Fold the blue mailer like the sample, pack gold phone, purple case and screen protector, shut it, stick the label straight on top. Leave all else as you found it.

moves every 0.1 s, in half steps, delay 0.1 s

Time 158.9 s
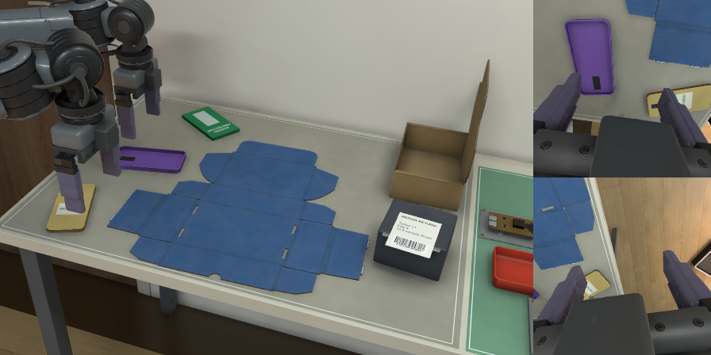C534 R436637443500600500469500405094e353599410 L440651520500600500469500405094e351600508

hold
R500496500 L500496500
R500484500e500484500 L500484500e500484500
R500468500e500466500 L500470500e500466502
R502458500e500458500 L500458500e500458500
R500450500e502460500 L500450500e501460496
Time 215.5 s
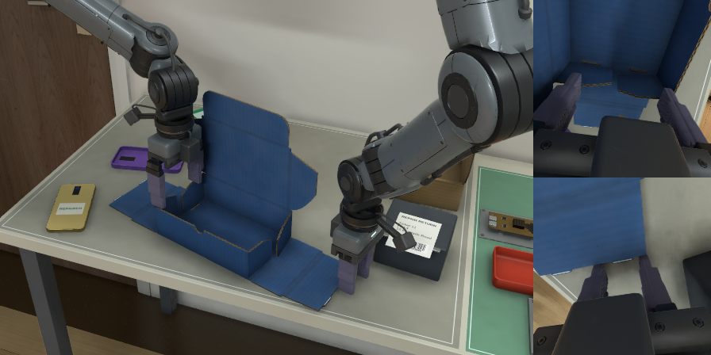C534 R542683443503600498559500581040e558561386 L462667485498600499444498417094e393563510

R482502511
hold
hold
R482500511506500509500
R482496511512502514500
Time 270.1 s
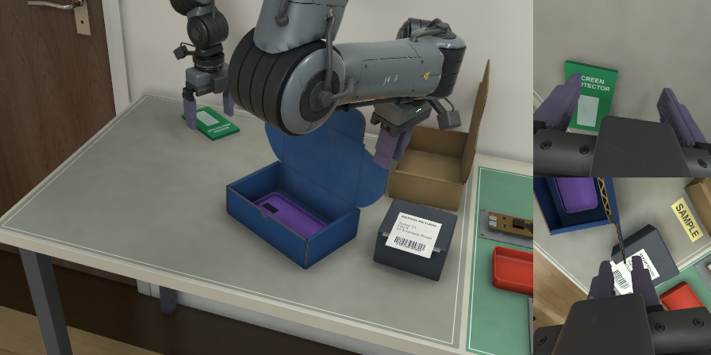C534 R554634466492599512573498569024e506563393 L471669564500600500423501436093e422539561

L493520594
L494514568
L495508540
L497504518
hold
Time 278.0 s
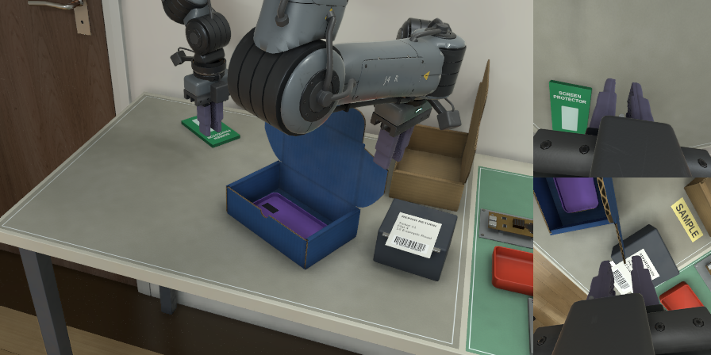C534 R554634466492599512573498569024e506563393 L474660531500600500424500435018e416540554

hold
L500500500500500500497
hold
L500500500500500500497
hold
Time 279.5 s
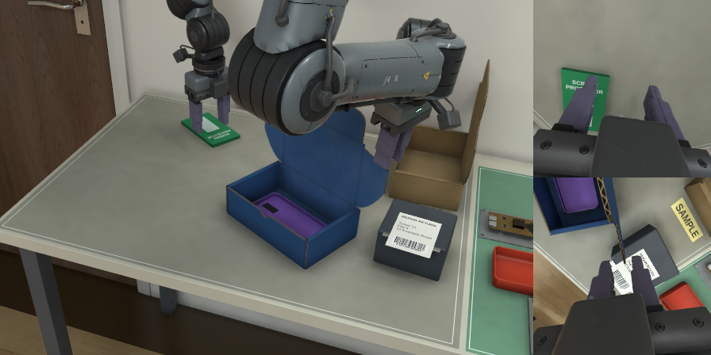C534 R554634466492599512573498569024e506563393 L472665547500600500421500439065e419539558

L492526588500506500500
L493526584500506500500
L492524580500506500500
L493520562500506500500
L496514542
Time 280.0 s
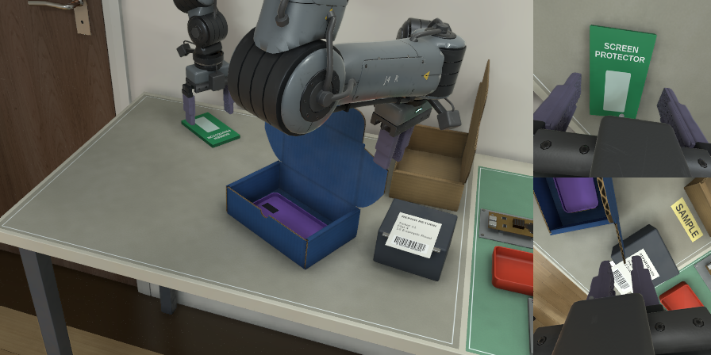C534 R554634466492599512573498569024e506563393 L470673572500600500417500444094e426540563

L498508522
hold
hold
L500502498
L504512491500494500500
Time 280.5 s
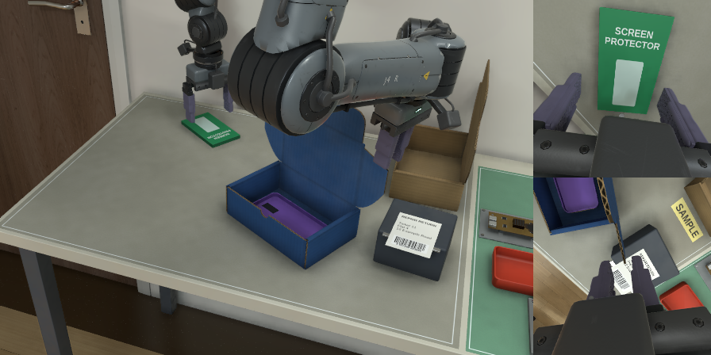C534 R554634466492599512573498569024e506563393 L470674574500600500417500444094e428541564

L505522483500490500500
L505524483500492500500
L502522488500494502500
L501522496
L500524498
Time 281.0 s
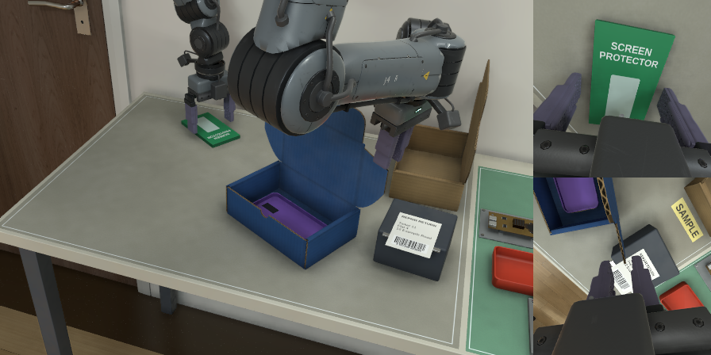C534 R554634466492599512573498569024e506563393 L471680571499600500421499439094e431546560

L500514500
hold
hold
L500500500500500500497
hold
L500500500
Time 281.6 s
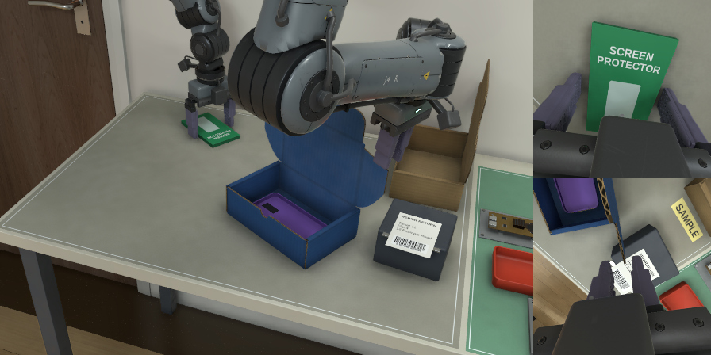C534 R554634466492599512573498569024e506563393 L471682571499600500421499439094e433547559

L500500500500500500497
hold
L500500500500500500497
hold
L500500500500500500497
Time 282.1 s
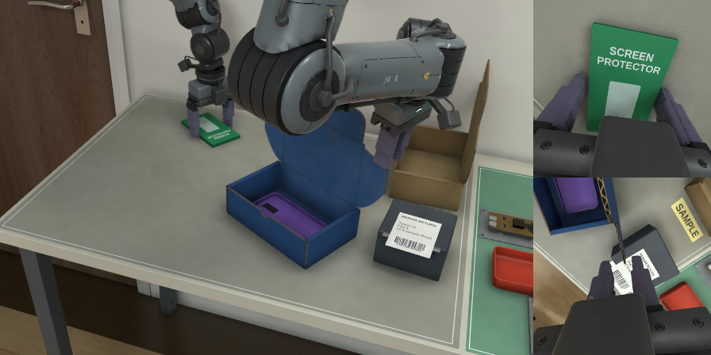C534 R554634466492599512573498569024e506563393 L471682571499600500421499439085e433547559

hold
L500500500500500500497
hold
L500500500500500500497
hold
hold
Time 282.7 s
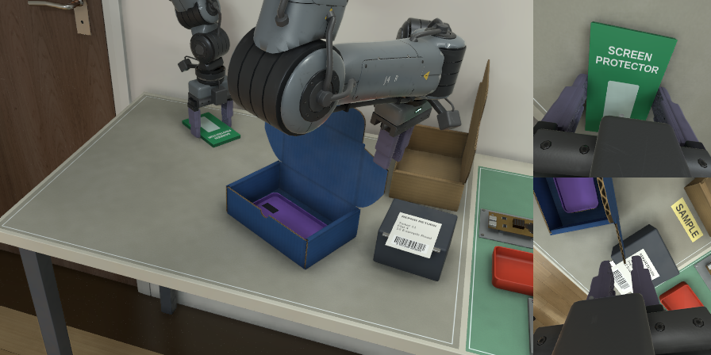C534 R554634466492599512573498569024e506563393 L471682571499600500421499439078e433547559

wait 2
L500484500
L500468498
L500452488
L503442470500498500500
L503436448
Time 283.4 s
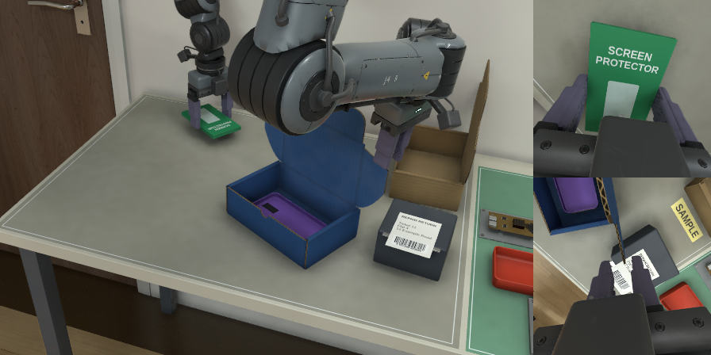C534 R554634466492599512573498569024e506563393 L471672567499600500421499438078e425541562

L505436430500498500500
L507450416
L509466406500498498500
L508482402500496498500
L506494399
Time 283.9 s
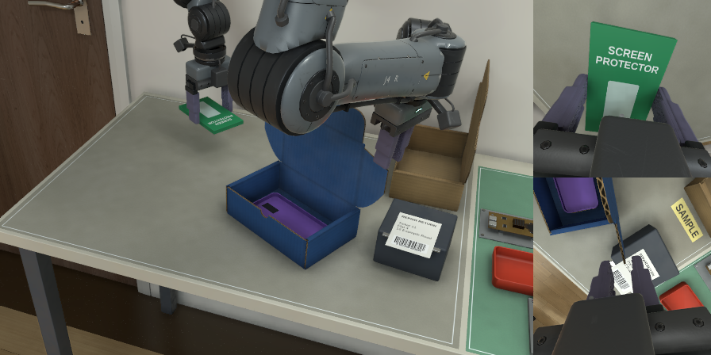C534 R554634466492599512573498569024e506563393 L473660544500600501423500436078e417537560

L510500398498498500500
L514500399498498500500
L524500403500496500500
L537500407
L554502414500498500500
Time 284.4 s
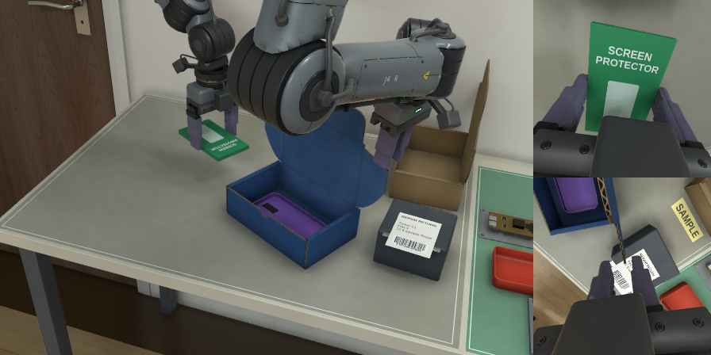C534 R554634466492599511573498569024e506563393 L477660519500600500425500434078e417543551

L565502422
L570502427500498500500
L574502430
L573504432500498500500
L573504432
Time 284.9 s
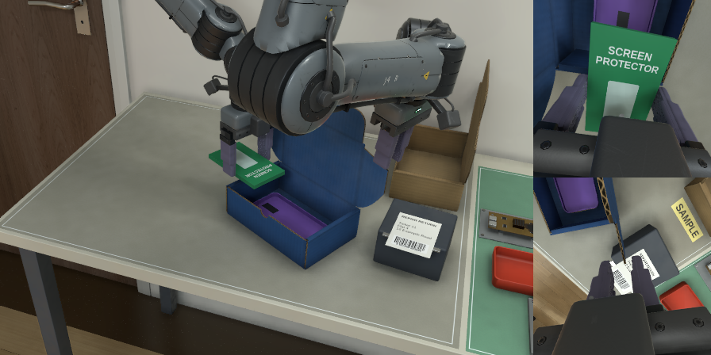C534 R554634466492599511573498569024e506563393 L498661496500600500426500433078e432558535

L571502432
L568502437500498500500
L551502454
L532500469
L513500486
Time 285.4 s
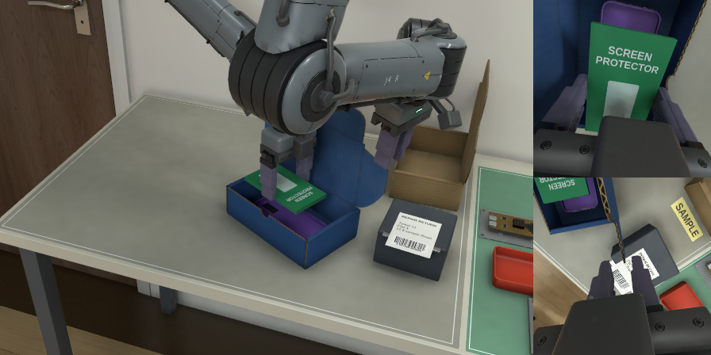C534 R554634466492599511573498569024e506563393 L514661481500600500427500432078e447564525

L505500497
hold
hold
L500510500
L500524500
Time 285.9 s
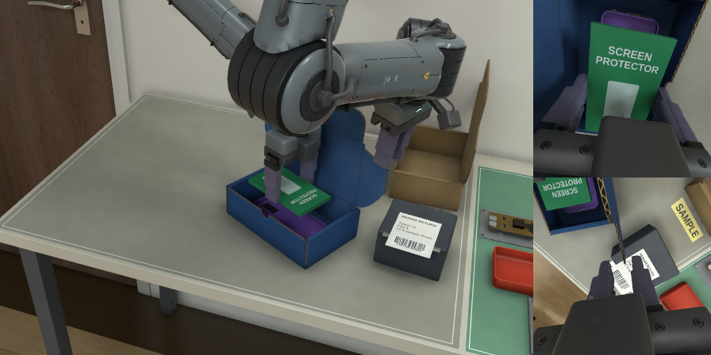C534 R554634466492599512573498569024e506563393 L515661481500600500427500432078e447564525

L504540499
L504550499
L504546499
L502536500
L502524500
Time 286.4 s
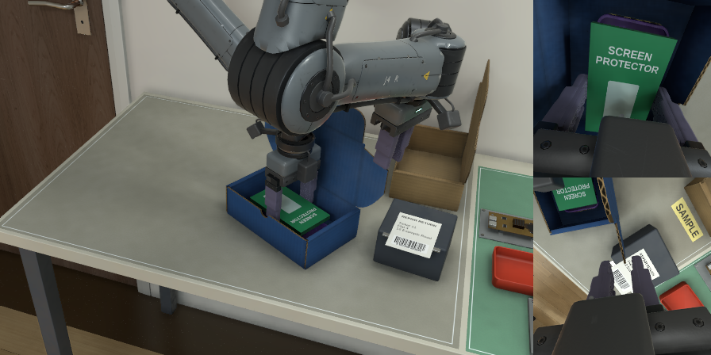C534 R554634466492599511573498569024e506563393 L516674481500600500427500432078e454566520

L500518500500500500508
hold
L500502500
hold
hold
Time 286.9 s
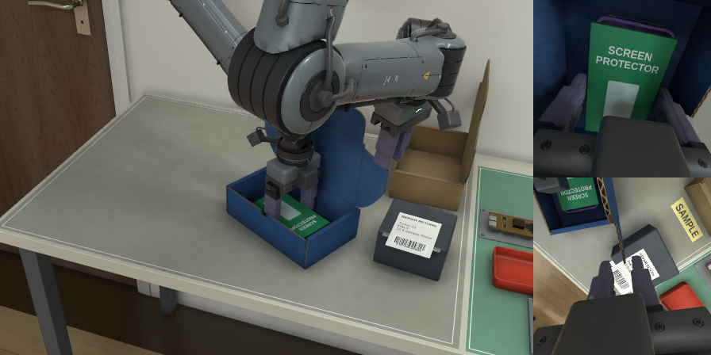C534 R554634466492599512573498569024e506563393 L516676481500600500427500432086e455566519

hold
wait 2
L498486500
L496466499
L494442501
L489426504500500500460
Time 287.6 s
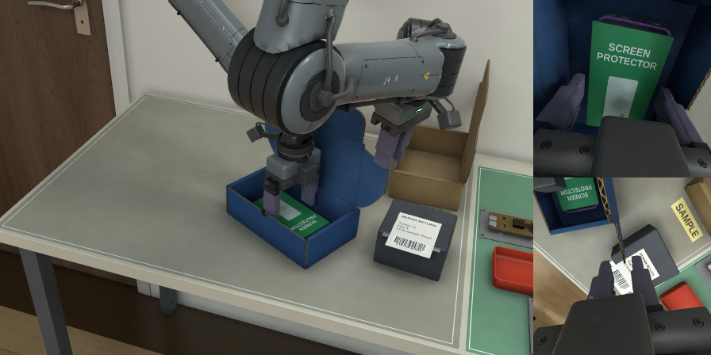C534 R554634466492599512573498569024e506563393 L515673481500600500427500432086e453566521

L471434525498500498460
L453450546496500497460
L440464560495500495500
L437470566493500495460
L435470567495500495462
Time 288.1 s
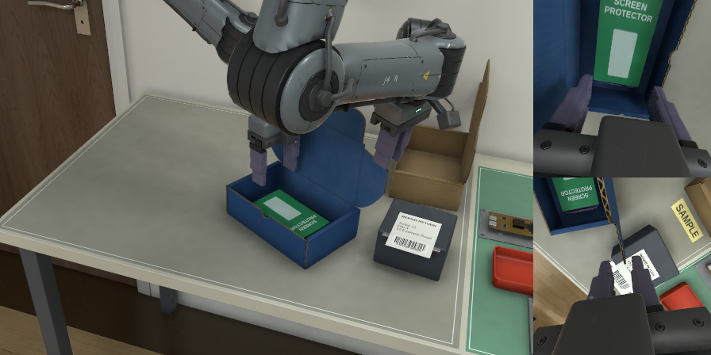C534 R554634466492599512573498569024e506563393 L504656491503600497426500432055e431557534

L439468566495500495500
L456458565495500495500
L476444565495500495500
L506434556495500495500
L530430548496500497500
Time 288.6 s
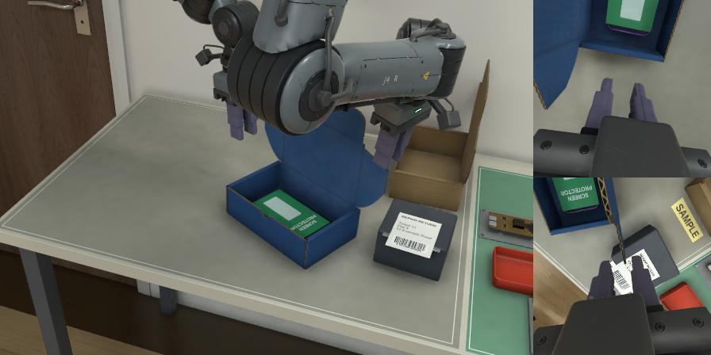C534 R554634466492599512573498569024e506563393 L492643509508599492426500432024e415545544

L549452545498500500500
L553478542498500502500
L541494530
L524500515
L509502506
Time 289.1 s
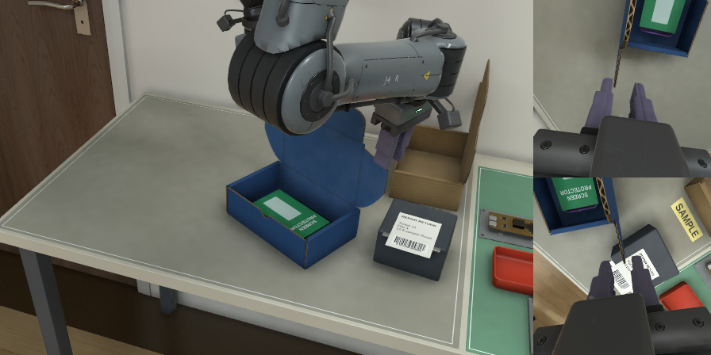C534 R554634466492599512573498569024e506563393 L504634520509599490426499432024e421551539

hold
hold
hold
R497508504498500502500 L501508496498498500500
R493518507497502504500 L501520494498498498500
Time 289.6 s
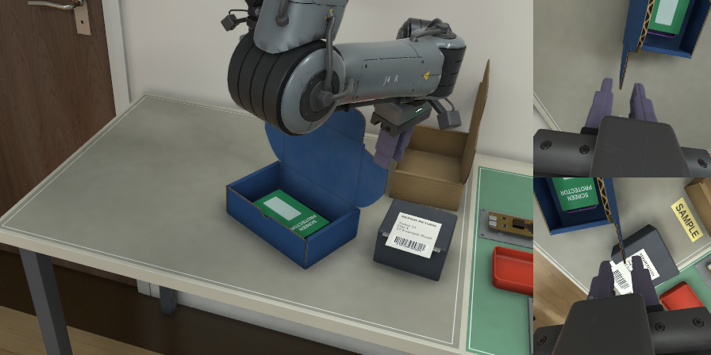C534 R554635467492599511573499569024e507563393 L504635520508599489427499432024e422551539

R492530509497502504500 L501532494
R495540507 L501540496
R499536504 L505534497
R500524502 L503524496
R498512502 L500512498
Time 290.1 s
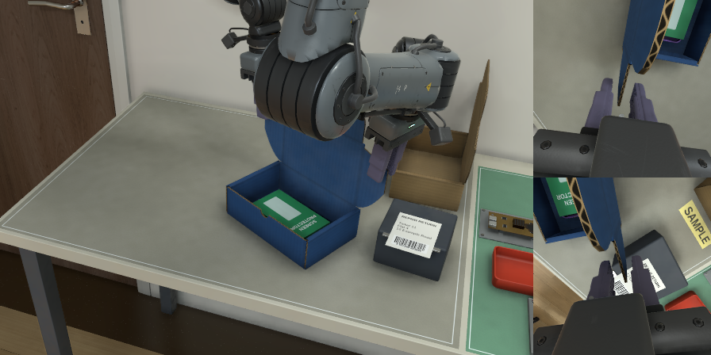C534 R552643468490599509573501568024e513564392 L505644519509599489427499432024e423551541

R498504500
hold
R500500500500500500476 L500500500500500500476
hold
hold
hold
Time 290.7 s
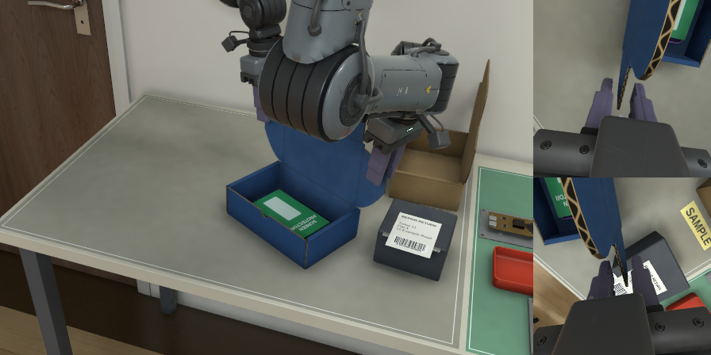C534 R552644468490599510573501568017e514564392 L505644519509599489427499432024e423551541

hold
hold
hold
hold
L498498500500498500500
R496502497500508500500 L496498497500492500500
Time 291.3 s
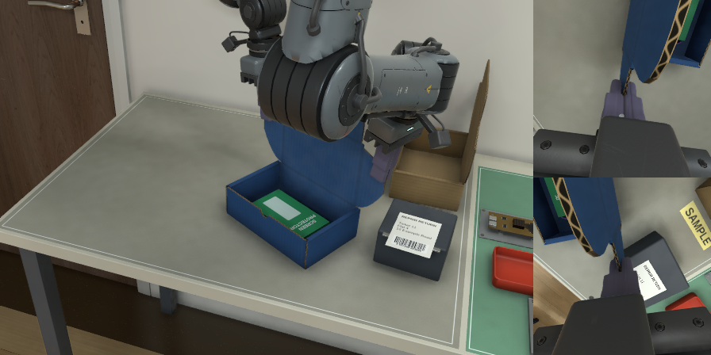C534 R552644468490599510573501568002e513564392 L505644519509599489427499431004e423551541

R493502495500518500500 L497498495500482500500
R489502492500526500500 L494500491500472500500
R487502492500534500500 L492500488500466498500
R487502492500538498500 L490500486502464498500
R485502493500538498500 L492500486502462498500
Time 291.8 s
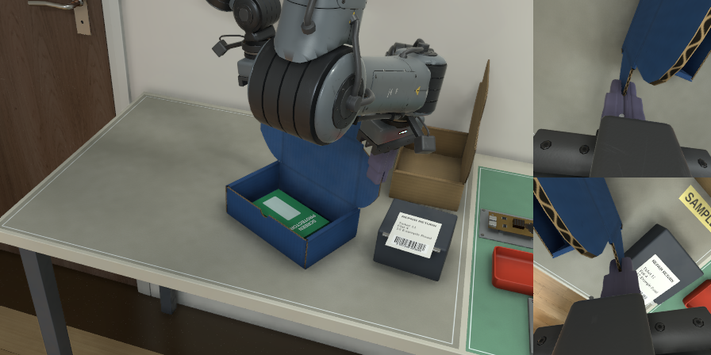C534 R550644466494599513589500546002e510562386 L503644517513599493448500415004e418550537

R485502495500538498500 L493500484500462498500
R485502495502538498500 L493500484500462498500
R485502495502538498500 L495500483500462498500
R483502495502538498500 L497500483502464498500
R482504497504538499500 L495500483503462496500
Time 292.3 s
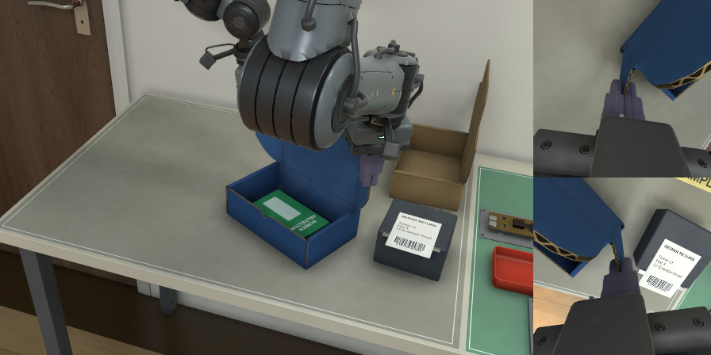C534 R546644465500599516599498511002e508560379 L501644513516599499482502402004e414548532

R482504499505536497500 L497500481501462494500
R482504501505536497500 L497502481501464494500
R482504501506536499500e481494494 L497504481501464494500
R482504501506538499500e476494500 L499504482501464492500
R482504501506538499500e475494502 L499504482501464492500
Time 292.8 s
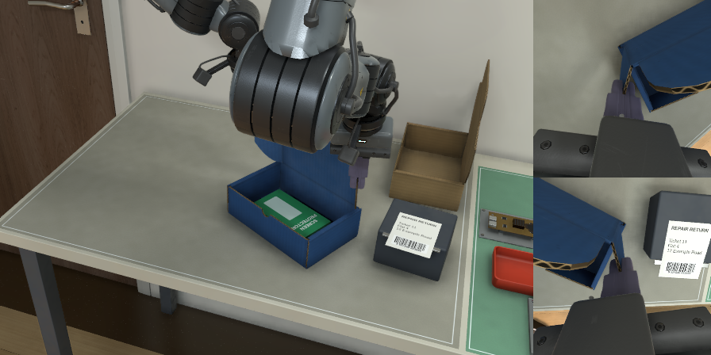C534 R541645464510598519597495476002e505558376 L500645508520598508518505402001e414549526

R481504503509536498500e473494505 L501506482501464492500
R481504503509536498500 L501506482502464490500e501506449
R483504503508536499500 L501506482502464490500
R483506503508536499500 L501506482502464490500
R483506503511536498500 L503506484502464490500
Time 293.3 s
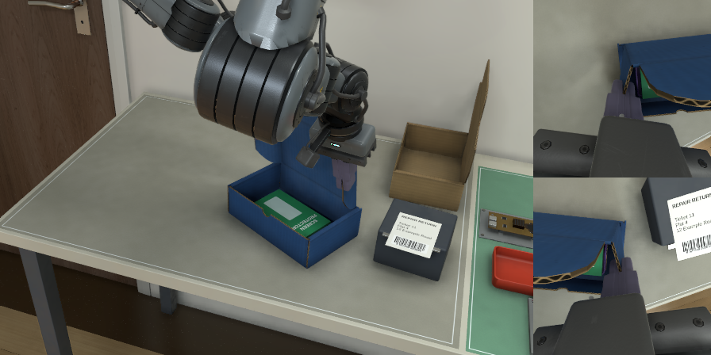C534 R537646465520595523582497443002e497556378 L500646504524595518551503414001e414551513

R483506503511536498500 L503506484500464490500
R485504505511534498500 L503506484500466490500
R487506504513530496500 L501508486502470488500
R488512498516518489500 L496512487511484484500
R488516490518502481500 L488518488518498481500
